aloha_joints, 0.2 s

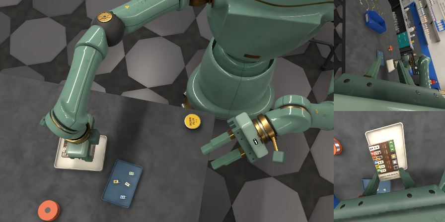R joints 115 49 -87 51 131 -120 128, 651 -473 879, 2 3 -100, -99 -10 -2, 54. L joints 85 0 -44 86 68 -71 77, 662 -142 1010, 50 -79 -36, -36 -57 74, 45. Torso joints 146. Camera 879 -215 1747, -40 -6 -92, -15 99 0
[1.491, -0.001, -0.768, 1.504, 1.191, -1.236, 1.351, 0.41, 2.006, 0.860, -1.513, 0.895, 2.283, -2.098, 2.228, 0.49, 0.146]

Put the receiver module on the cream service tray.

[1.491, -0.001, -0.768, 1.505, 1.191, -1.236, 1.351, 0.41, 1.953, 0.863, -1.520, 0.890, 2.216, -2.044, 2.201, 0.39, 0.146]
